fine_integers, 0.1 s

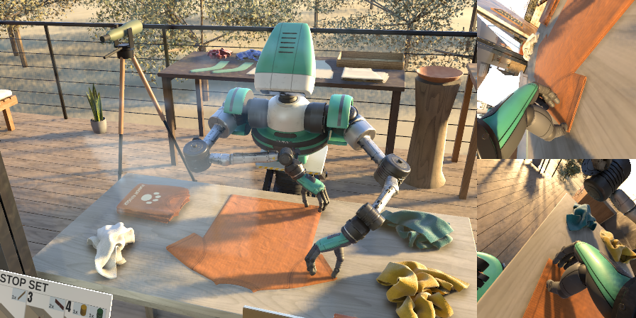R 301 150 820, 1 0 -100, 1 100 0, 36, tips 15 21 125, 21 72 125, 4 72 125, -12 73 122, -28 75 109. L 654 240 818, 33 -5 -94, 2 100 -5, 44, tips 15 -18 124, 21 -76 125, 4 -76 125, -12 -77 122, -27 -79 109. Base. Camera 1736 356 1733, -85 -29 -45, -31 95 -4
30076,15020,82044,88,31340,8,3584,1507,2145,12454,2095,7246,12519,409,7211,12541,-1242,7323,12173,-2755,7517,10895,65446,24042,81814,104,28044,-685,4359,1526,-1759,12427,2087,-7603,12533,392,-7634,12528,-1236,-7721,12167,-2744,-7883,10891,0,0,0

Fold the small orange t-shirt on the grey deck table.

30041,15032,81905,-51,31340,-5,3573,1463,2142,12433,2090,7276,12573,410,7210,12545,-1246,7360,12173,-2746,7580,10901,65456,24083,81732,129,28040,-650,4353,1548,-1754,12450,2085,-7658,12585,391,-7600,12595,-1238,-7703,12164,-2739,-7868,10892,-9,-4,0
